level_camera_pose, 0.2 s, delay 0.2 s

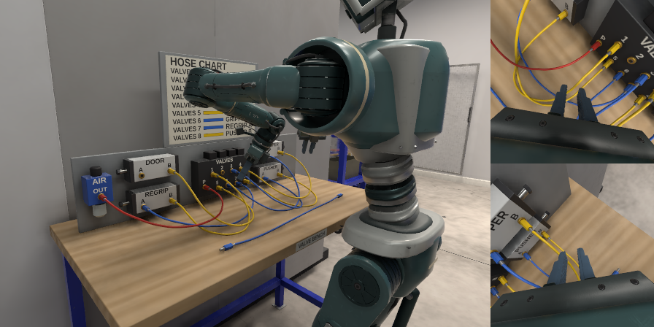R 270 212 1275, -6 87 49, 99 0 12, 21. L -9 255 999, -48 87 10, 19 -1 98, 21. Base. Camera 397, 0 21 98, 100 -1 0
R568553569494587549599500512021 L498564500452587510519499598021 B500500500

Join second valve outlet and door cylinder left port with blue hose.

R577559562509587548598500482021 L495569480451587495489499599021
